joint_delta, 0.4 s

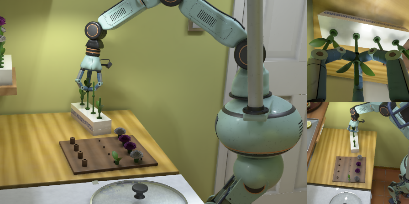R joints -9 44 74 9 50 -116, 602 133 137, 5 15 -99, -50 86 11, 7, tips 0 -14 131, 8 5 130, -9 6 130. Torso joints 286. Base. Camera -255 1771 661, 31 -90 -29, -94 -34 6

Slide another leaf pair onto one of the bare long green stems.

R500512499502493498493t500510495i487492489m511490493 B500500500
